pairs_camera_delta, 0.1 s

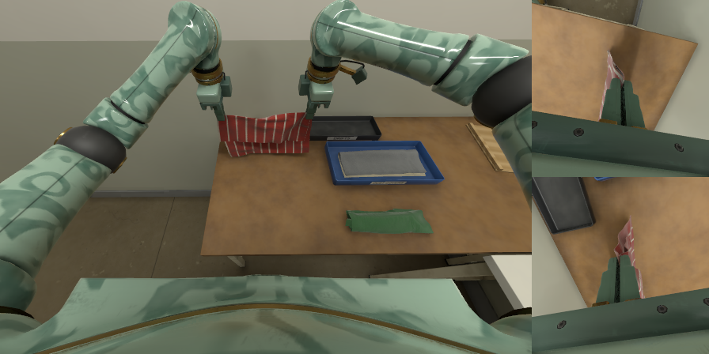R 128 -186 521, 1 42 91, 2 91 -42, 3. L -131 -181 519, -1 42 91, 0 -91 42, 2. Base. Head 0 58. Camera 547, 0 -53 -85

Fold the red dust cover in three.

R: position x=+0 y=+3 z=-37 rotation rx=-1.8 ry=+0.1 rz=+0.2 grip=+1 | L: position x=+0 y=+1 z=-36 rotation rx=-2.0 ry=+0.2 rz=-0.1 grip=+1 | base forward=+0 left=+0 turn_left=+0.0 | head pan=+0.1 tilt=+0.0
